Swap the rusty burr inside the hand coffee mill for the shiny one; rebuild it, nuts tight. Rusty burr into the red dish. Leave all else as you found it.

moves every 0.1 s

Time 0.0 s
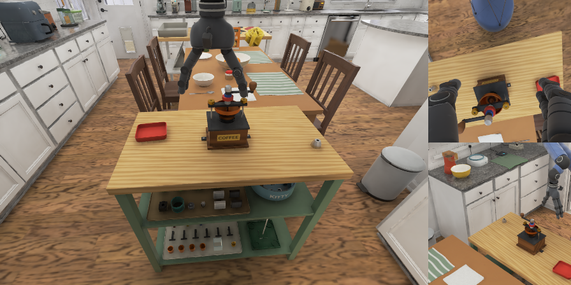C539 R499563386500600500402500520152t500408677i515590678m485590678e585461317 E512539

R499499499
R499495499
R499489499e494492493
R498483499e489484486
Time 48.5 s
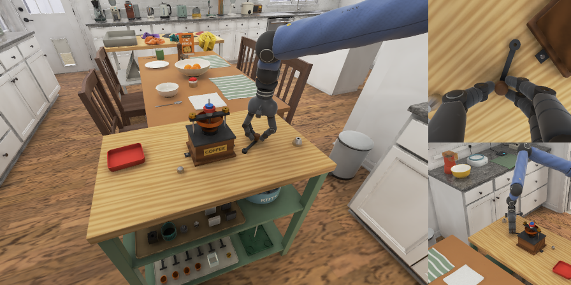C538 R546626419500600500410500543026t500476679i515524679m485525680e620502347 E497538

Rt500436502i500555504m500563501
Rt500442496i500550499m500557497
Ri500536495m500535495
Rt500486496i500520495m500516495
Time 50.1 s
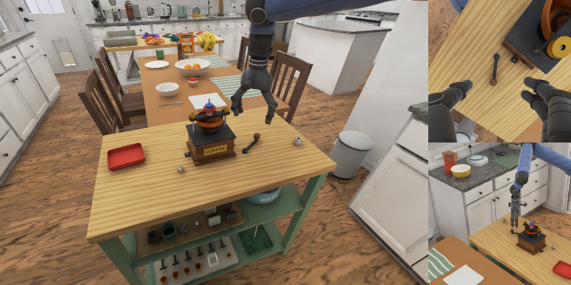C538 R534597416500600500420500560100t500434677i515557678m485555678e613488342 E497538

R469473491500515500500t500508500i500489500m500488498e479484500
R469476490500515500500t500509499i500488496m500488492e475479498
R469479491500515500500t500509500i500488491m500488487e476484499
R469481491500515500500t500510500i500488485m500490485
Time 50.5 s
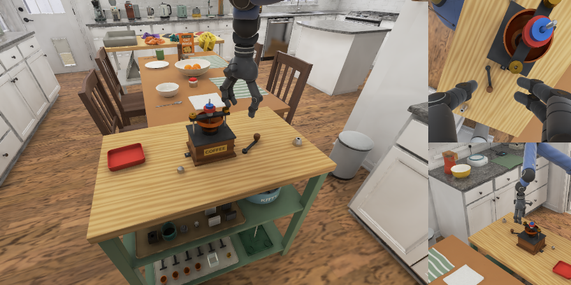C538 R522588412500600500436500577073t500445677i515541672m485538668e604480341 E497538

R469484491500516500500t500510499i500496493m500496493
R469486491500516500500t500511492i500496493m500498495e477489501
R469489490500515500500t500512486i500497494e474485498
R468489490500515500500t500511486i500500499m500500499e477491501
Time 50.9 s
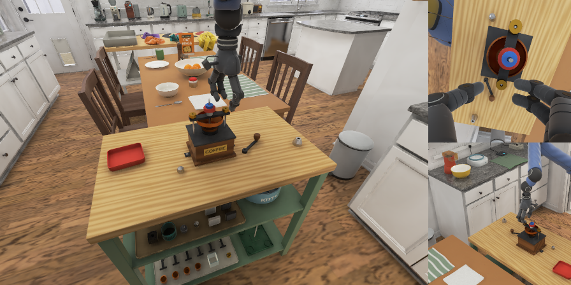C538 R508583408500600500456500590052t500460667i515535662m485535661e594475341 E497538

R470493491500515500500t500508497i500497498m500497498
R471497492500514500500t500497503i500499498m500500499
R475502493500512500500t500499499
R482506494500509500500t500502496i500499500m500499500
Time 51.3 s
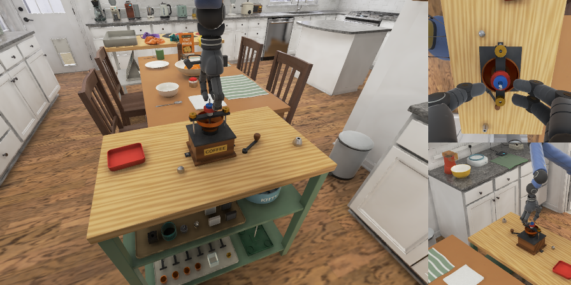C538 R497583406501600500474500597049t500462664i515534660m485534660e587476343 E497538

R489510496500505501500t500507496i500496499m500495499
R495513497500502501500t500501496i500501500m500501500
R498511499e500506505
R499506499m500503501
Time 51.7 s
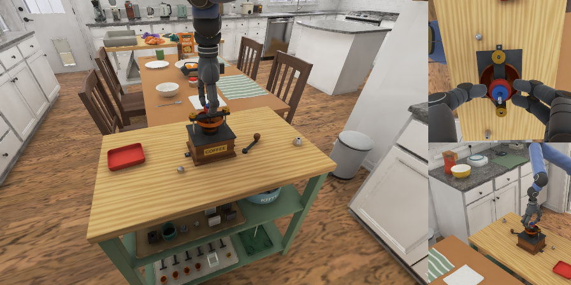C538 R495588405500600500477500597046t500465659i515534660m485534660e586479346 E497538

hold
R499500498
hold
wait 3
Rt500503500i500496500m500496500
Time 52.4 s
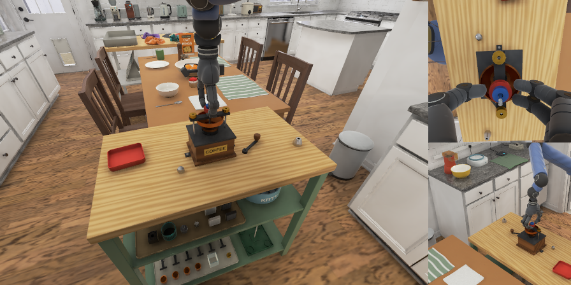C538 R495588405500600500477500597047t500465659i515534660m485535660e586479346 E497538

Rt500511500i500488500m500488500
Rm500488500
Rt500505500i500495500m500495500
Rt500501498i500499499m500497498
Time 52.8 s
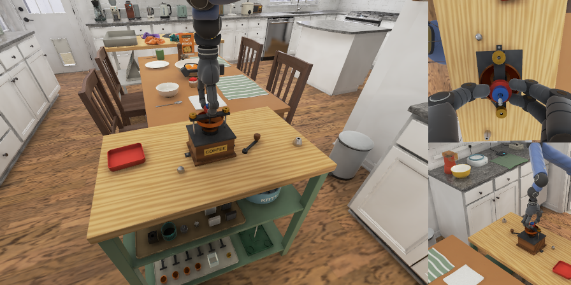C538 R495588405500600500477500597033t500471660i515526661m485528661e586479346 E497538

Rt500508495i500493496m500491495
Rt500515492i500488494m500486493
Rt500517492i500486494m500484493
R500498499500499500500t500517492i500486494m500484494
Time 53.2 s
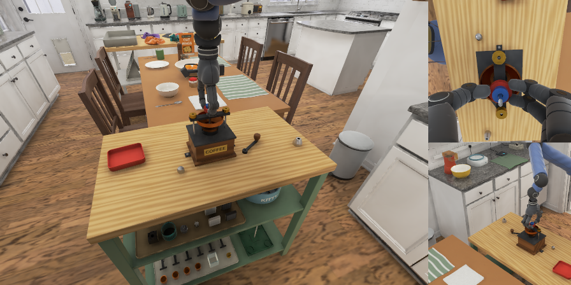C538 R495589405500600500477500597031t500472658i515525659m485527659e586479346 E497538

R500498499500490500500t500515493i500487495m500485495
R500498499500479500500t500512495i500490496m500488496
R500498499500466500500t500514494i500489496m500486495e495491495
R500498500501455500500t500517492i500487494m500484494
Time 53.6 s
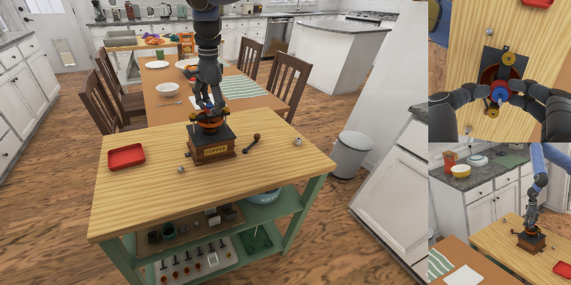C538 R496589405500600499443501582031t500472658i515524660m485527660e585477345 E497538

R500498500501450500500e492487491
R500498500500449501500
R499498501499450501500e490487491
R499498501500450500500
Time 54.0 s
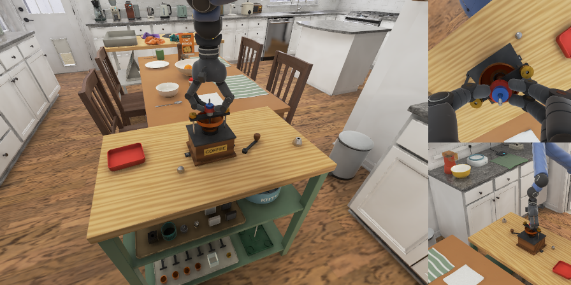C538 R496588405500600499402500521030t500472658i515524660m485526660e582471341 E497538

R499498501500449500500
R498498501500449501500e488487491
R498498501500448501500
R498498501500447500500e485486489
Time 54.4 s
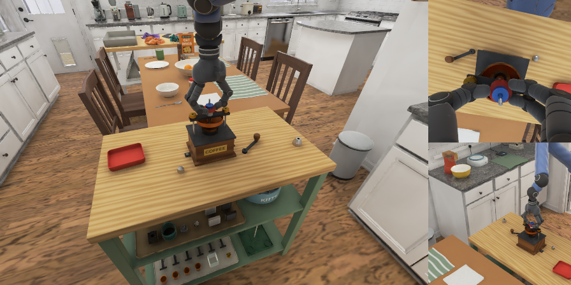C538 R496589405500600500415500447030t500472658i515524660m485526660e577464336 E497538

R497498501500447500500
R497498501500447501500e483486489
R497498501500447501500
R496498500500447500500
